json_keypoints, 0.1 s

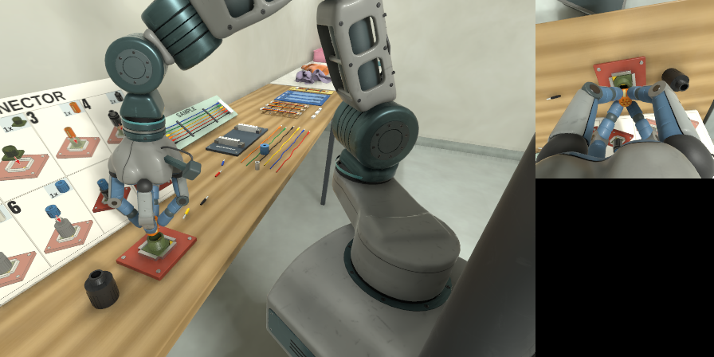R 386 259 82, 6 11 -99, 43 89 12, 16, tips 0 -17 157, 19 0 157, 0 18 157, -17 0 157. Base. Camera -52 361 405, 66 -56 -51, -64 -77 1
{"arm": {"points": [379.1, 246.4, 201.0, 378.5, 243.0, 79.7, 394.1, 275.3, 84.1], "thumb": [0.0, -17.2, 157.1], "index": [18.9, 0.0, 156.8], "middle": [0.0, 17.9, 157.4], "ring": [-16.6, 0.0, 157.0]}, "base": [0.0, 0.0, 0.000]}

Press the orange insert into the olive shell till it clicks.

{"arm": {"points": [379.3, 246.3, 199.0, 382.0, 249.6, 78.6, 391.1, 268.5, 81.2], "thumb": [0.0, -7.5, 152.4], "index": [5.1, 0.0, 149.8], "middle": [0.0, 2.0, 149.4], "ring": [-2.9, 0.0, 150.2]}}
